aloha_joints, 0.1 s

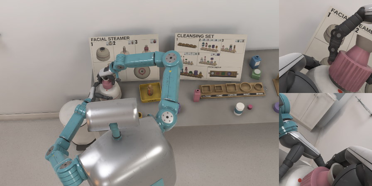R joints 118 45 -115 100 93 -40 11, 563 -160 148, 0 -1 -100, 72 70 -1, 52, tips 15 13 125, 21 81 126, 4 79 126. L joints 55 11 -65 79 42 -18 80, 562 -147 82, -8 -94 -34, -100 9 -1, 96, tips 16 20 119, 22 -114 120, 5 -115 121. Torso joints 248. Base. Camera -472 162 1604, 49 -25 -83, -52 -85 -5
[0.964, 0.192, -1.134, 1.378, 0.733, -0.310, 1.393, 1.00, 0.016, 0.020, 0.119, 0.022, -0.114, 0.120, 0.005, -0.115, 0.121, 2.057, 0.790, -2.001, 1.753, 1.628, -0.702, 0.192, 0.55, 0.015, 0.013, 0.125, 0.021, 0.081, 0.126, 0.004, 0.079, 0.126, 0.248, 0.000, 0.000, 0.000]

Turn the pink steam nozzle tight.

[0.967, 0.192, -1.137, 1.376, 0.738, -0.310, 1.391, 1.00, 0.014, -0.009, 0.125, 0.021, -0.100, 0.125, 0.005, -0.098, 0.124, 2.149, 0.746, -2.106, 1.862, 1.300, -0.750, 0.835, 0.39, 0.016, 0.026, 0.123, 0.020, 0.071, 0.124, 0.004, 0.074, 0.124, 0.248, 0.000, 0.000, 0.000]
